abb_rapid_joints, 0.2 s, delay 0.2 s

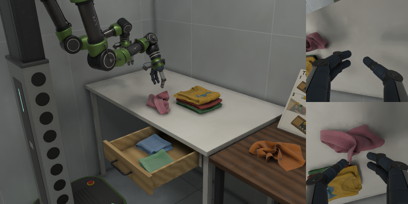R joints -14 6 93 -34 -104 -72, 509 -170 920, 14 9 -99, 14 98 11, 42, tips 0 -30 146, 12 29 146, -12 29 147. L joints -7 11 95 -24 -96 -104, 549 172 968, 0 -26 -96, 31 92 -25, 25, tips 0 22 146, 12 -20 147, -12 -21 147. Torso joints 762. Base. Camera -500 -1423 1479, 56 73 -38, 78 -62 -5
T_ROB_R: MoveAbsJ [-13.8,5.5,93.3,-34.4,-104.2,-72.1], vmax, fine, tool0;
T_ROB_R: g_MoveTo 42.0;
T_ROB_R: Set_thumb [0.0,-30.2,145.5];
T_ROB_R: Set_index [11.5,28.9,146.4];
T_ROB_R: Set_middle [-11.5,28.9,146.6];
T_ROB_L: MoveAbsJ [-7.1,11.0,95.1,-24.3,-96.1,-104.2], vmax, fine, tool0;
T_ROB_L: g_MoveTo 25.1;
T_ROB_L: Set_thumb [0.0,21.7,145.7];
T_ROB_L: Set_index [11.5,-20.4,146.8];
T_ROB_L: Set_middle [-11.5,-20.6,146.8];
Set_torso [762.2];
Set_base [0.0,0.0,0.0];

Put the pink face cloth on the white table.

T_ROB_R: MoveAbsJ [-14.6,8.3,81.6,-38.1,-100.2,-64.5], vmax, fine, tool0;
T_ROB_R: g_MoveTo 43.8;
T_ROB_R: Set_thumb [0.0,-30.9,145.6];
T_ROB_R: Set_index [11.5,29.6,146.3];
T_ROB_R: Set_middle [-11.5,29.4,146.5];
T_ROB_L: g_MoveTo 25.0;
T_ROB_L: Set_thumb [0.0,21.4,145.6];
T_ROB_L: Set_index [11.5,-19.9,146.8];
T_ROB_L: Set_middle [-11.5,-19.9,146.7];
Set_base [0.1,0.0,0.0];
